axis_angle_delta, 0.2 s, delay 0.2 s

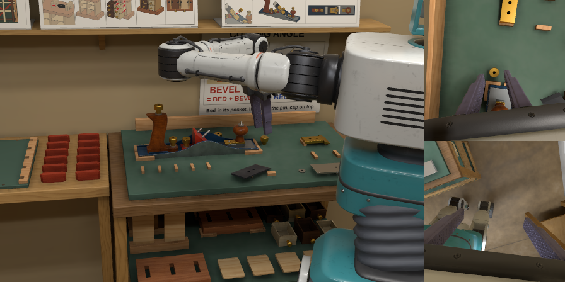R 269 -200 302, 0 0 -100, 0 -100 0, 128. L 434 370 77, 14 -15 -98, -74 -67 0, 42. Base. Camera -977 162 682, 88 23 -42, 27 -96 4

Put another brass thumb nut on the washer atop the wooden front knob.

right position: 0.0 0.0 0.0
left position: 0.4 -0.5 -2.4; gripper: 3.4
base: 0.0 0.0 0.0
